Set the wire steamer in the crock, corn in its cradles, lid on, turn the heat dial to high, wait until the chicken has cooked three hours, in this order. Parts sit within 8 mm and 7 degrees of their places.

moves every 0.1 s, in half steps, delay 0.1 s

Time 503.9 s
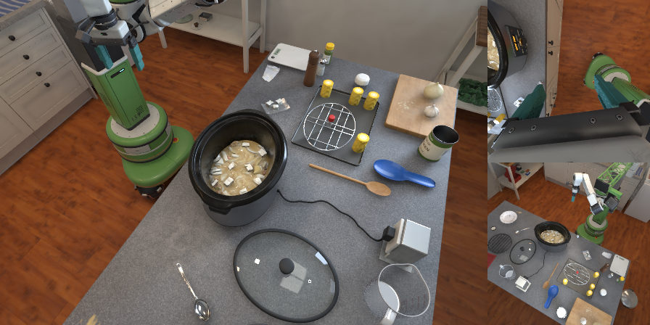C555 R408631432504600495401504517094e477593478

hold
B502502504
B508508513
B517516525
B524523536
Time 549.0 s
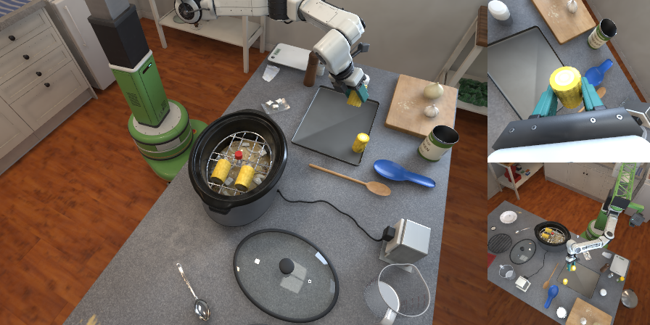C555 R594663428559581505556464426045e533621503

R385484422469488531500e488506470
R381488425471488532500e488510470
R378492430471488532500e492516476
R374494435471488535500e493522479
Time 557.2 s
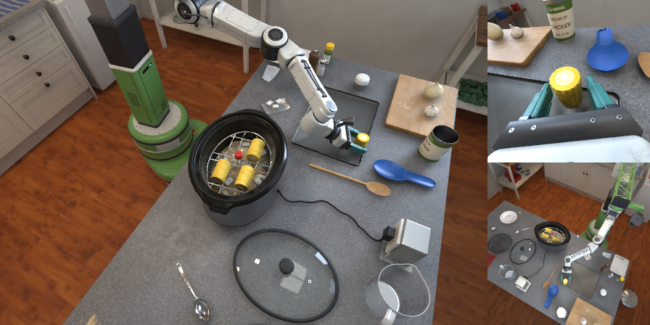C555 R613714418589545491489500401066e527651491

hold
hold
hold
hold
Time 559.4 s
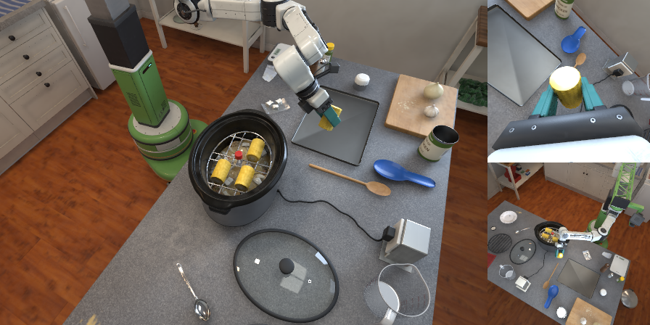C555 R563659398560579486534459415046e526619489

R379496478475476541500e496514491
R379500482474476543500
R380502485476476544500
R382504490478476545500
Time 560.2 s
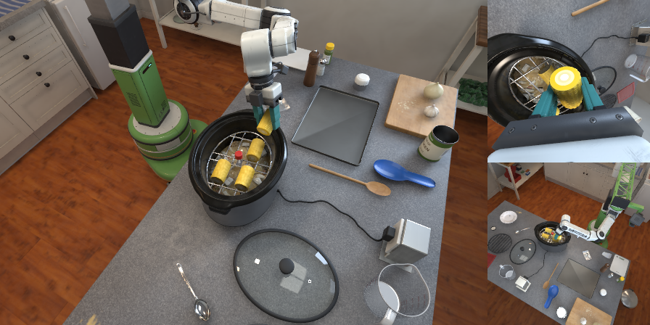C555 R514658393514594469581471449046e526630487

R400526508486478542500e504566509
R417550510488482537500e503580513
R436574508492488530500e502586519
R457580505495492520500
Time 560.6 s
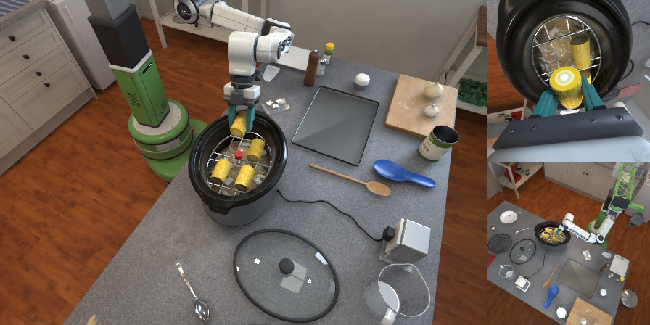C555 R493663395492591460593492464046e527643488

R479568503497496510500
R493540501498498504500
R499518502
R499504502
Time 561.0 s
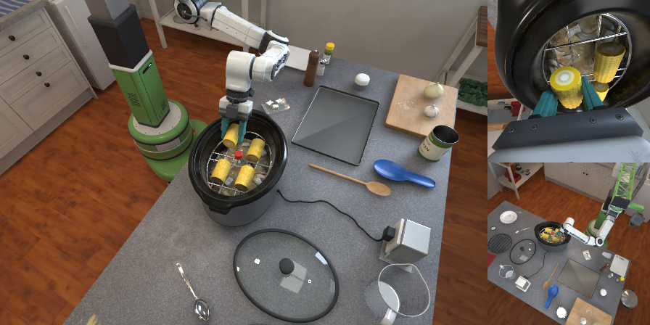C555 R488677395485589457595500468046e526655491

hold
hold
R500512500
R499526497
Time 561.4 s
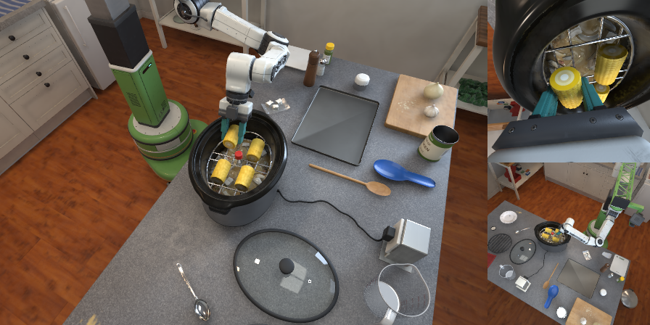C555 R488678395485589457595500468046e526655492

R499534497
R500534500
R499530502
R500524500500500500511
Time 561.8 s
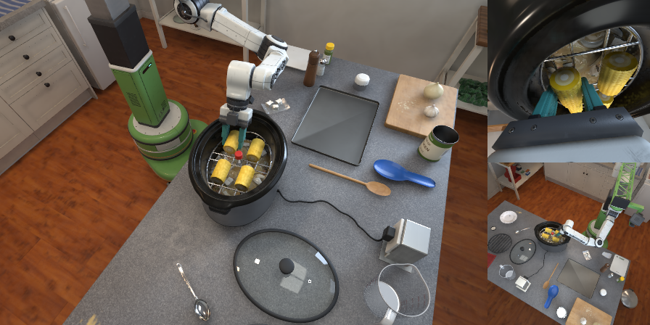C555 R488685395485589457595500468046e526659493

R500512500
hold
hold
hold
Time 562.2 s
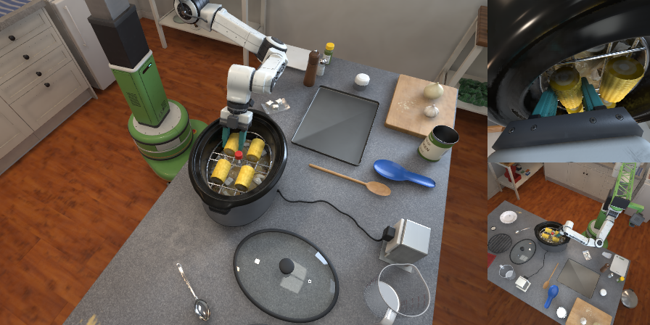C555 R488687395485589457595500468050e525661493

hold
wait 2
R500498500
R500488500e502482501
R500474500e502466501
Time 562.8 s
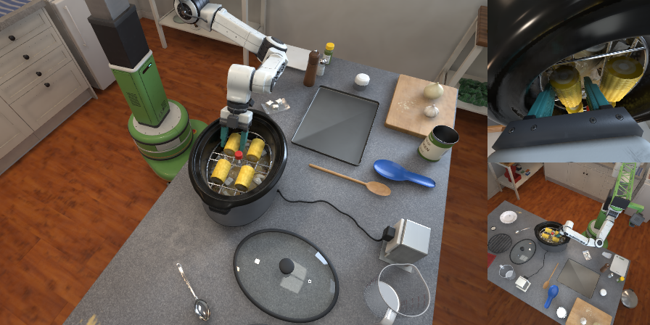C555 R488687395485589457595500468057e525661493

R500460500e500456500
R499452502e501454498
R499448502e500454496
R500452500e499456497
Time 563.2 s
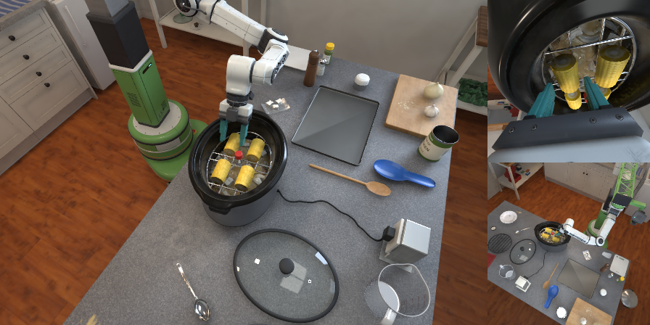C555 R488678395485589457595500468057e526653493

R498452499e499454497
R500454500e499456497
R499460502e500460500
R500462500e500460500
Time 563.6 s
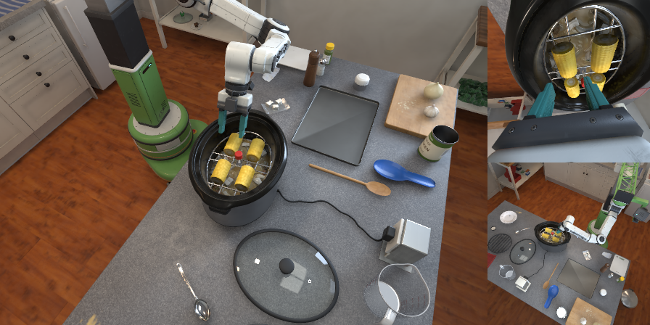C555 R488668395485589457595500468057e526644493

R500460500e500458500
R500458500e498458499
R500456500e498456499
R500452500e498454499
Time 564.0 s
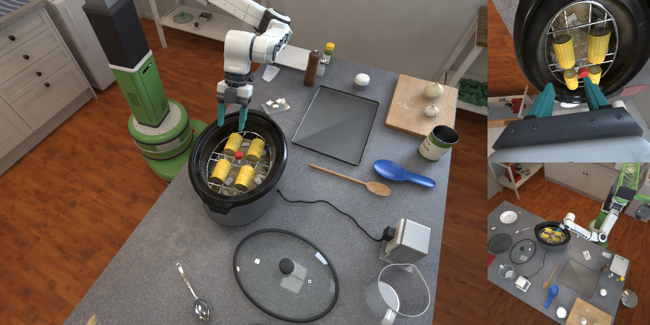C555 R488661395485589457595500468057e526635493

R500454500e500454500
R499462502e500458500
R499474502e499468502
hold
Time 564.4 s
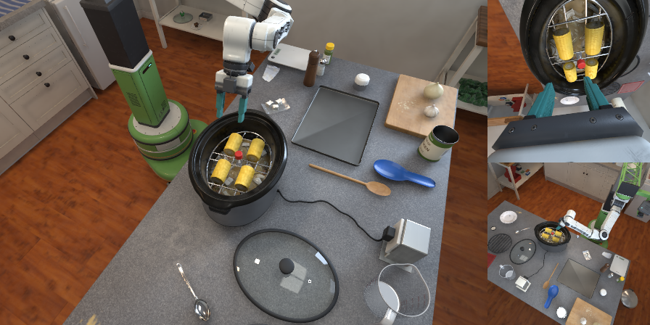C555 R488651395485589457595500468057e526626493

hold
hold
hold
hold
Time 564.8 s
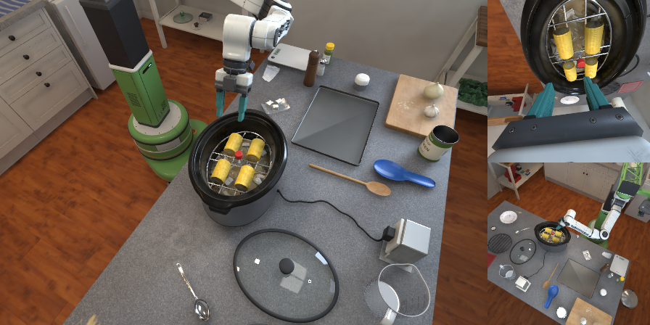C555 R488651395485589457595500468057e526624493

hold
B500499500
R500498500 B500496500
B499490501
B499484501
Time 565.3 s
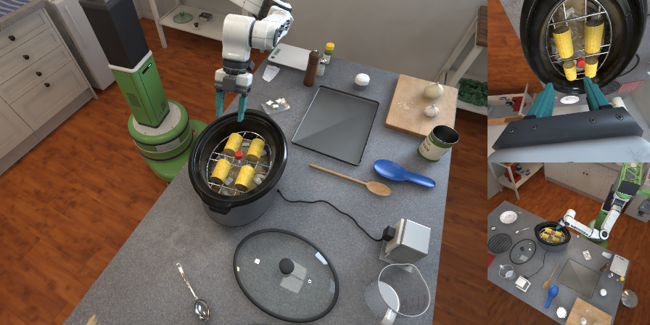C555 R487650394485589457595500468057e525624493

B498479500
B498474500
B498469501
B498464501
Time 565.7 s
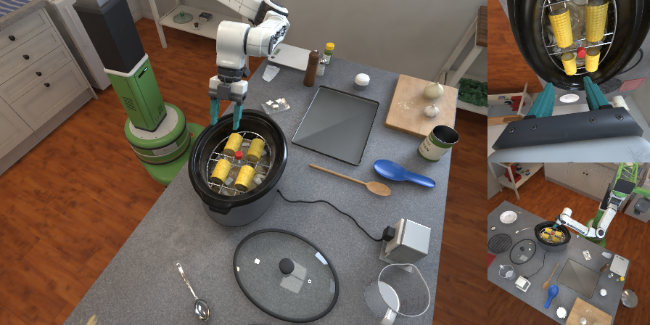C555 R483650385485589457595500468057e522624485

B497459501
B496456501
B496452501
B497449501
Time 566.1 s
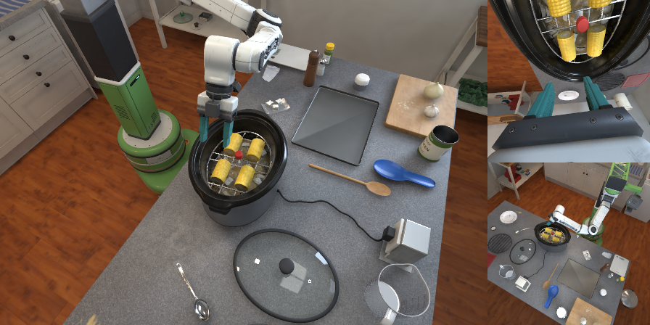C555 R477650369486589457595500468057e515624470

B497446501
B496444501
B495443501
B495442501
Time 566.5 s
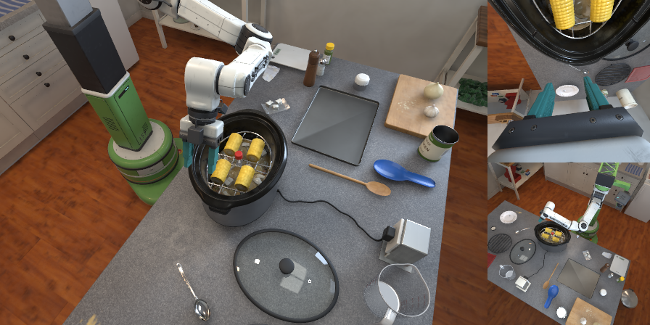C555 R468650347486589457595500469057e506624448

B496441501
B496441501
B496441501
B496442501
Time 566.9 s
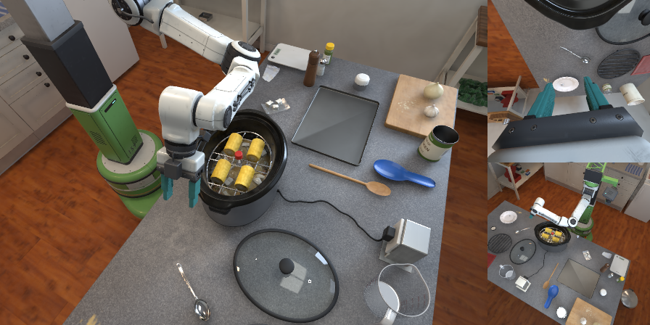C555 R458650324486589457595500469057e497624425

B496444501
B496446501
B496449501
B496452501
